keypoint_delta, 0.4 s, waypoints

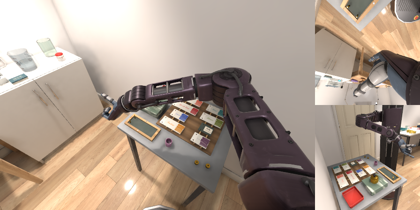R -223 403 374, -90 3 43, -13 93 -34, 61, tips 13 -11 103, 13 89 104, 5 36 63, -9 33 56, -18 33 50. Base. Head -10 47. Camera 1387, 0 73 69, 100 0 0

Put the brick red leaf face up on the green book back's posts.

R507538540603457571518397563t500500500i500500500m500500501r500500500l500500500 B500500499
